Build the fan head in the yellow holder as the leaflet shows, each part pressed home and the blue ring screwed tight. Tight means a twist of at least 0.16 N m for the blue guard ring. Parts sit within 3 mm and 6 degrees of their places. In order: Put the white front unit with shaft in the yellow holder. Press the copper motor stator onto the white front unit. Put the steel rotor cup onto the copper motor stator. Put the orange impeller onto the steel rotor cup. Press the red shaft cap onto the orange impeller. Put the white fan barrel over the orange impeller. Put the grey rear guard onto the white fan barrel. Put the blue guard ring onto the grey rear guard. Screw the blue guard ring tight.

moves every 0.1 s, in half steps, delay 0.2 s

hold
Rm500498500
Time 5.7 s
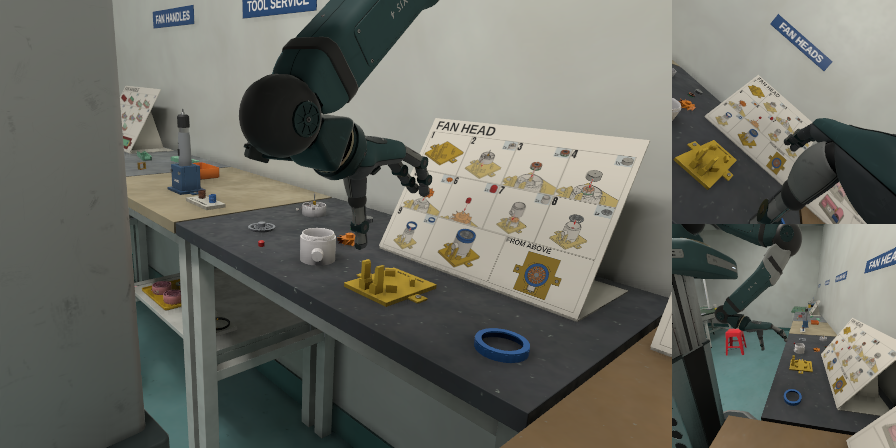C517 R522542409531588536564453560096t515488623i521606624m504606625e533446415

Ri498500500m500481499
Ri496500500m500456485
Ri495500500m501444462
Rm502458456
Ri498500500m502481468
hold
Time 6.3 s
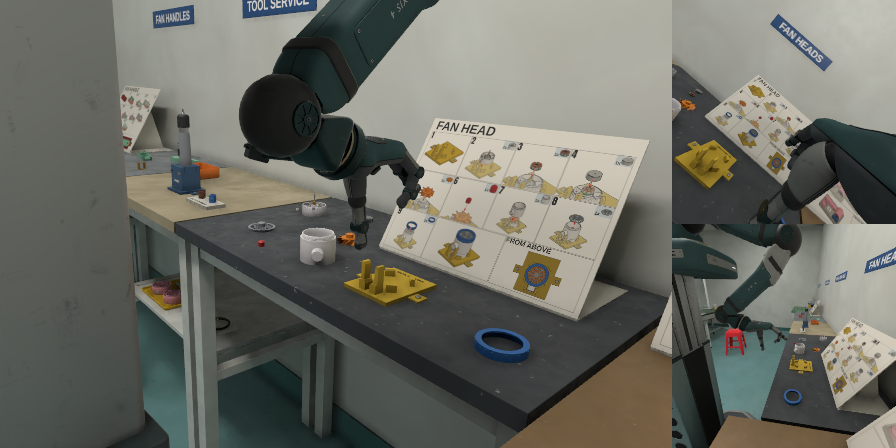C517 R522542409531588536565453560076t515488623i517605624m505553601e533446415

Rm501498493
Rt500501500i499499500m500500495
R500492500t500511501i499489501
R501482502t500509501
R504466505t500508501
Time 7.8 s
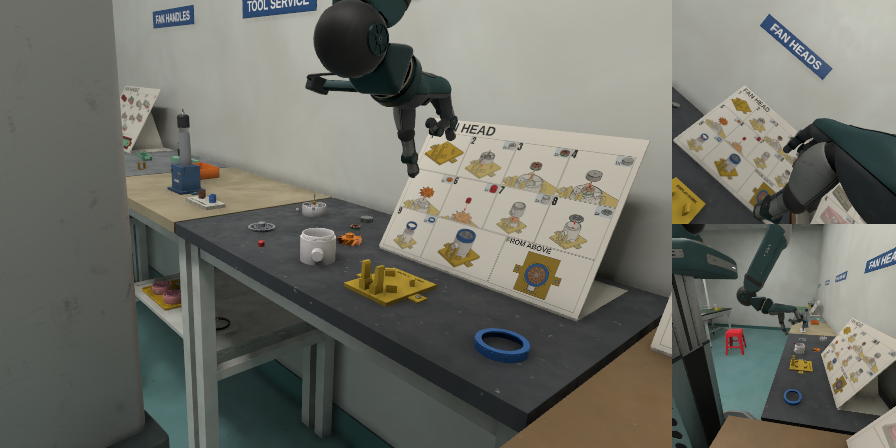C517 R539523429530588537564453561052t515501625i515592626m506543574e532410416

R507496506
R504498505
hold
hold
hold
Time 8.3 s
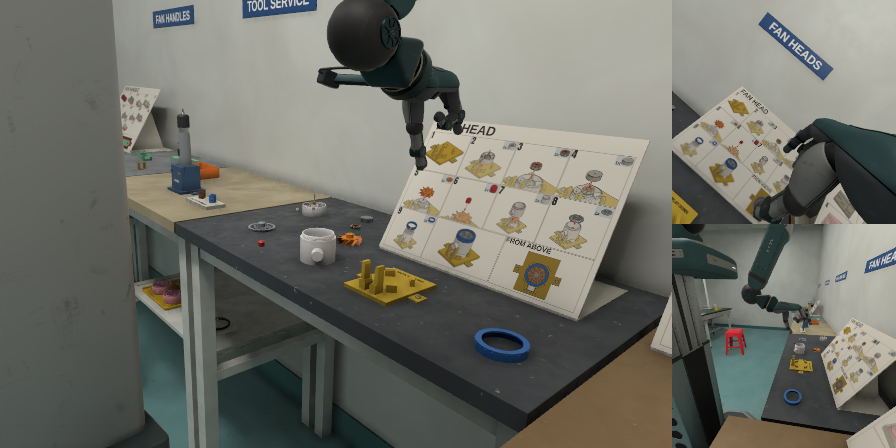C517 R540522431530588537564453561052t515501624i515592626m506543574e532407416

B500500498
R499500498500500500500 B499500493
B498500486
R500500500 B498500479
B497500473
B497500467
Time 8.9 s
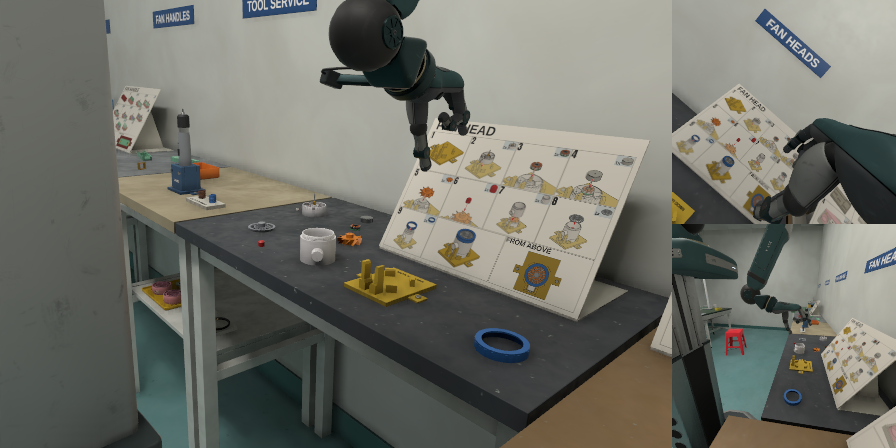C517 R542522428531588536565453559052t515501624i515592626m506543574e533407414

B496500460
R501500497 B495500454
B494500448
B494500443
B493500438
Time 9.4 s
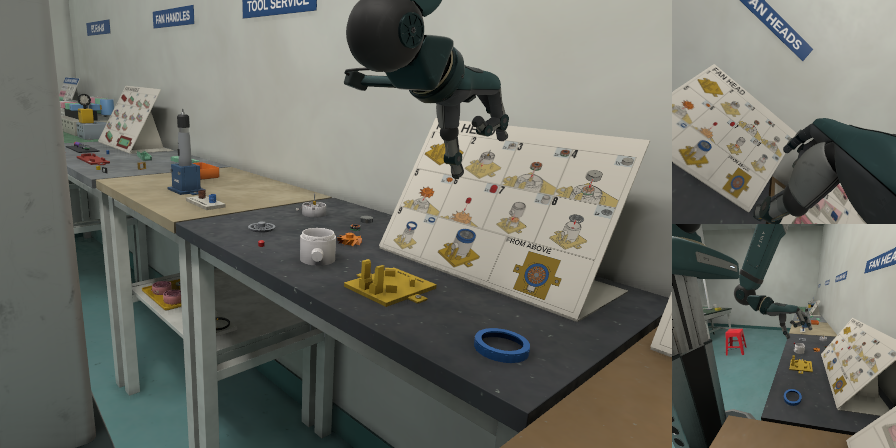C517 R552522415536588531573453549052t515501624i515592626m506543574e540407403

B493500433
B492501429
B492501425
B492501422
B492501420
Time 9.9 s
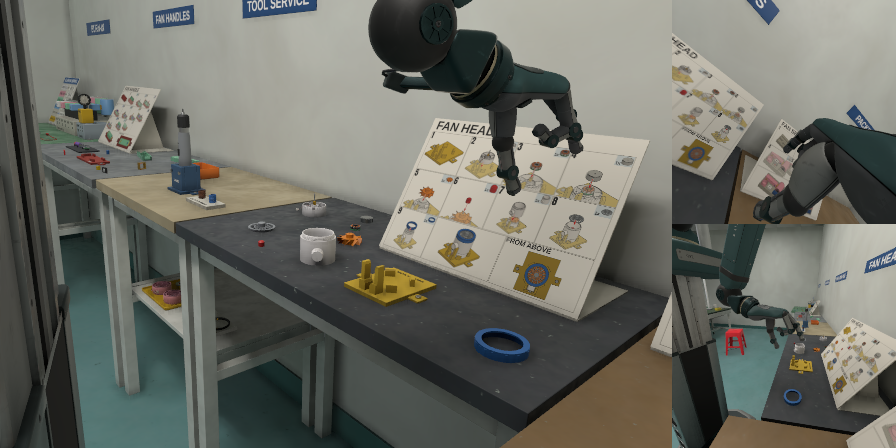C517 R563522389542588521583453530052t515501624i515592626m506543574e549407381

B491501418
B490501416
R499498498499500498500 B490501415
B491501415
B491501414
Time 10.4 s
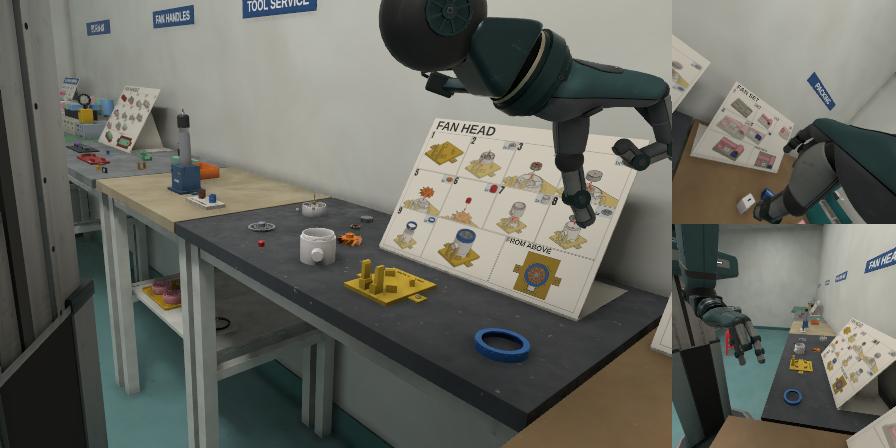C517 R568522351547588506588453501052t515501624i515592626m506543574e551408345

B491501415
B491501416
B491501418
B491501419
B492501422
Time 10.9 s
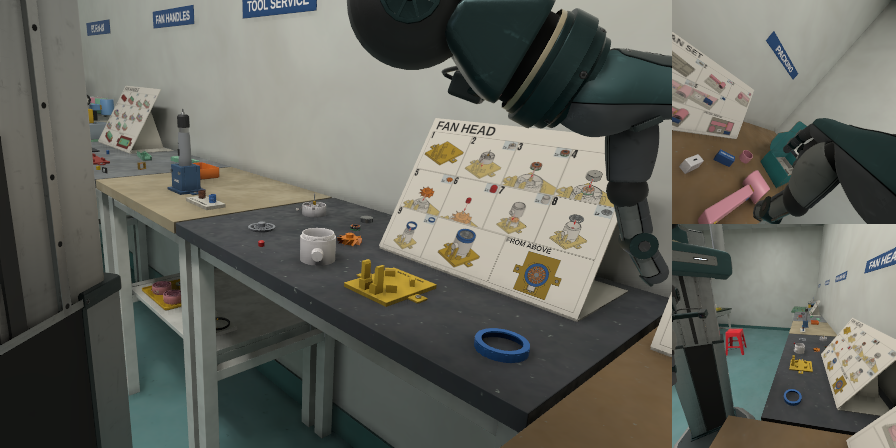C517 R562522318547588492585452476052t515501624i515592626m506543574e546408321

B492501426
B493501430
B493501434
B494501438
B494501443
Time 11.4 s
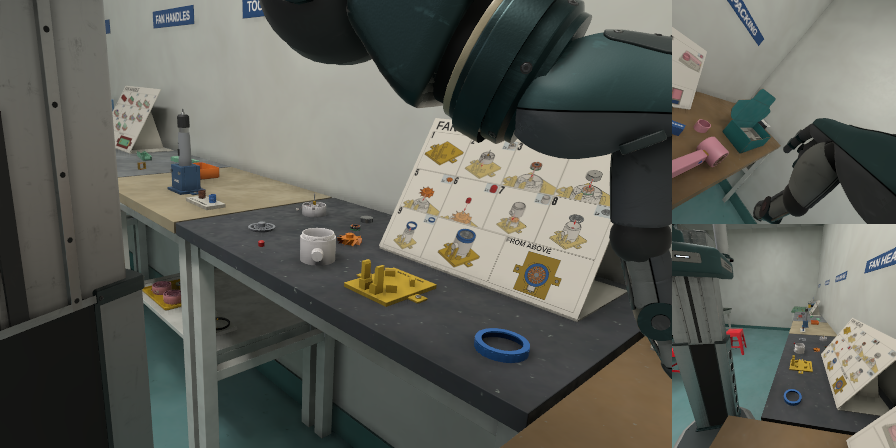C517 R547522290543588479575452453052t515501624i515592626m506543574e532408296

B494501448
B495501454
R501500502 B496501461
B497501467
B497501473
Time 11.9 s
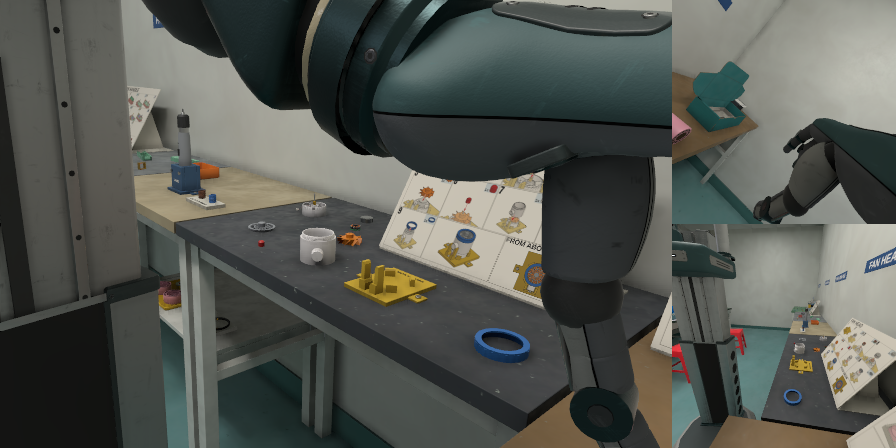C517 R532522273538588471564452440052t515501624i515592626m506543574e518408281

B498500479
B499500486
R501500502500500500500 B499500492
B497500497
B492500500
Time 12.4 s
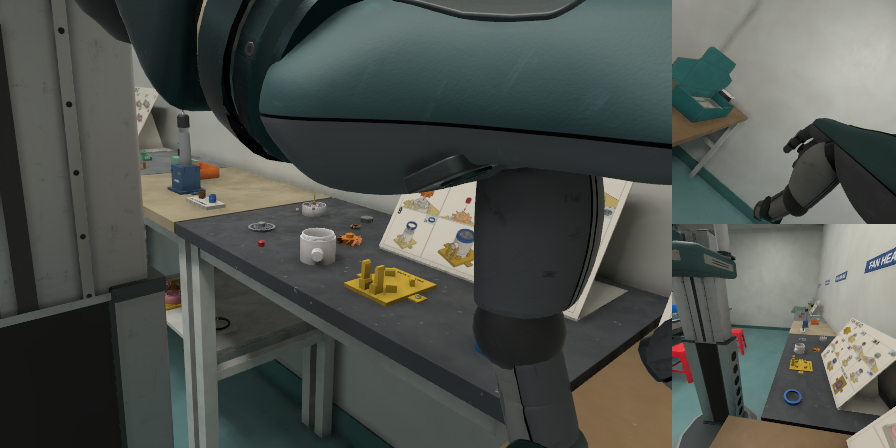C517 R525522267536588468559452435052t515501624i515592626m506543574e510408276

B484500501
B475500502
B466500503
B458500504
B452500503
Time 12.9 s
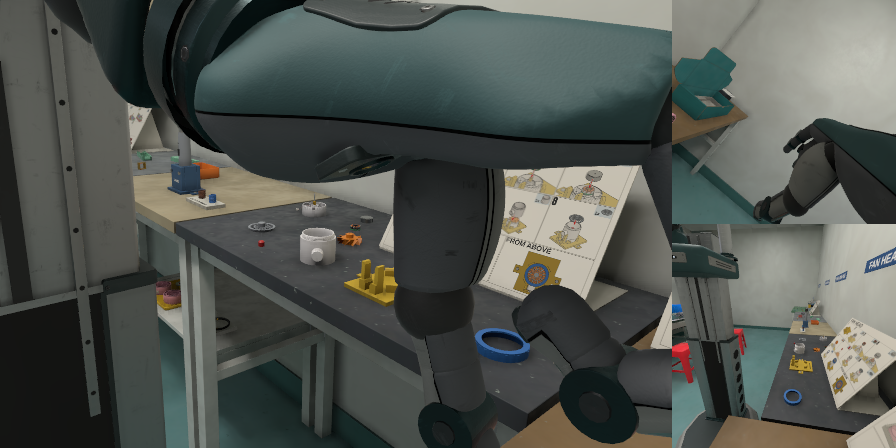C517 R519522272536588468558453434052t515501624i515592626m506543574e506408280

B446500503
B440500502
B436500502
B433500502
B430500502
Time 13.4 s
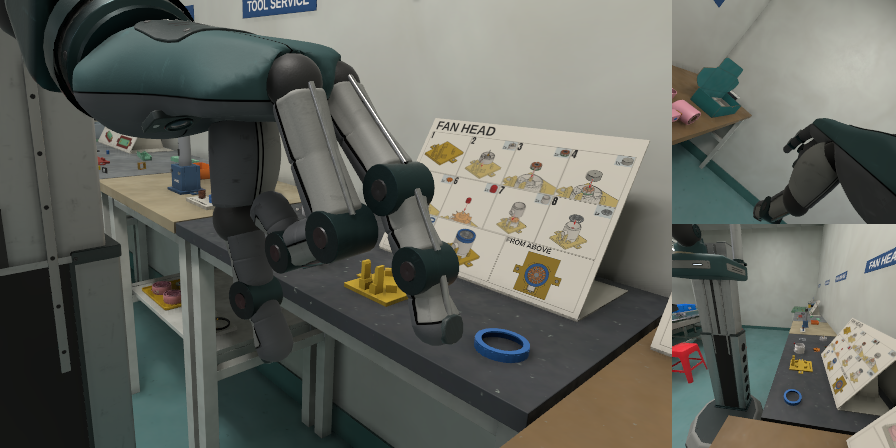C517 R498522297536588468559452434052t515501624i515592626m506543574e484408306

B428500501
B429500501
B429500501
B431499501
B434499501
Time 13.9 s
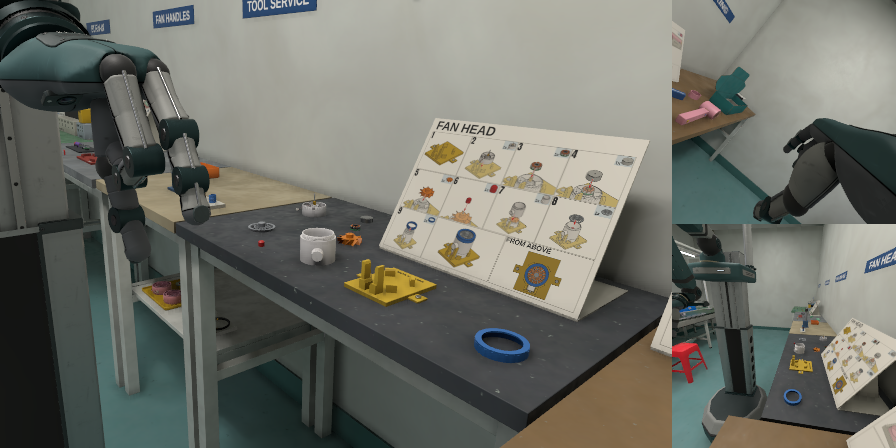C517 R473522325536588468559452435052t515501624i515592626m506543574e459408334

B438500500
B442500499
B449500500
B455500500
B462500500
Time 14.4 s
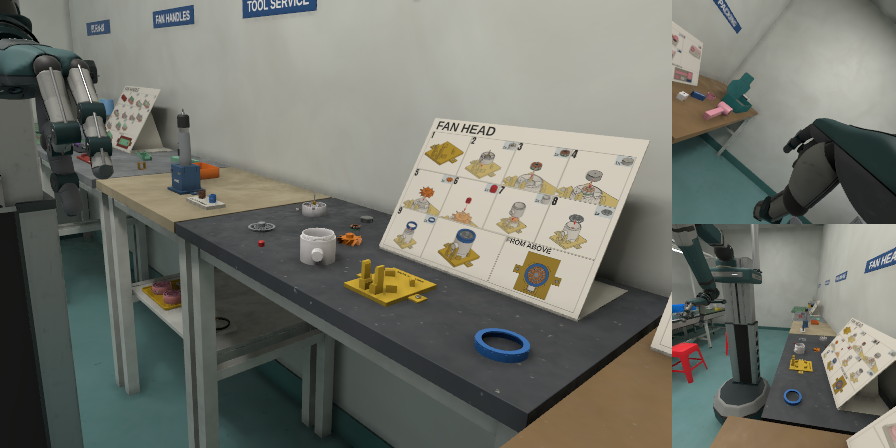C517 R452522350536588468559452435052t515501624i515592626m506543574e437408358

B470500500
B478500500
B487500500
hold
B500500504
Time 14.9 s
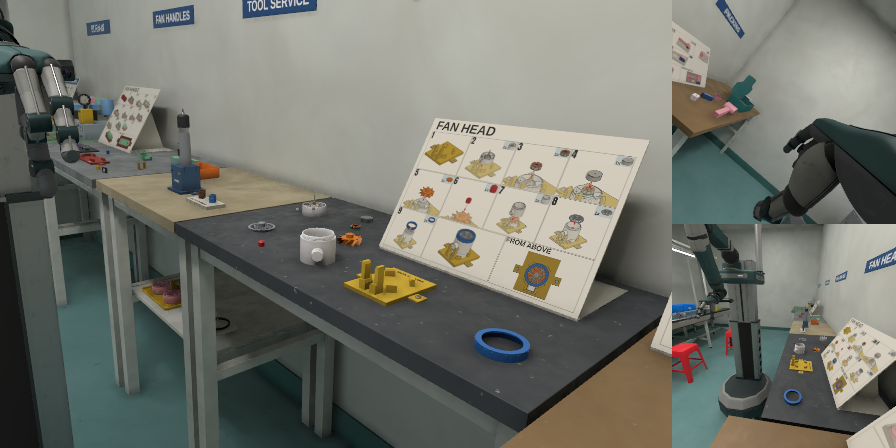C517 R442522361536588468559452435052t515501624i515592626m506543574e428408370

B501500512
B502500522
B503500531
B503500540
R502500499 B504500548
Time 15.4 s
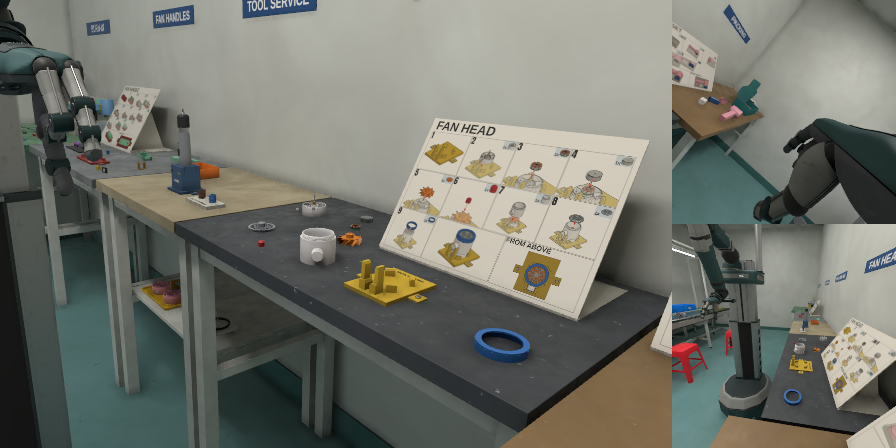C517 R446522365538588470562452438052t515501624i515592626m506543574e430408372

B504500555
R501500502 B505500562
R501500502500500500500 B505500568
B506500573
B506500577
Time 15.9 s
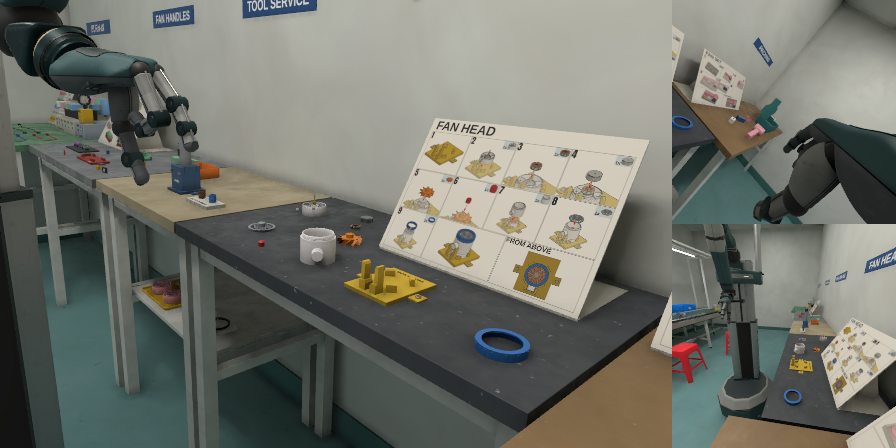C517 R461522382543588478573452451052t515501624i515592626m506543574e443408385

B506500580
B506500582
B506500583
B506500583
B506500582
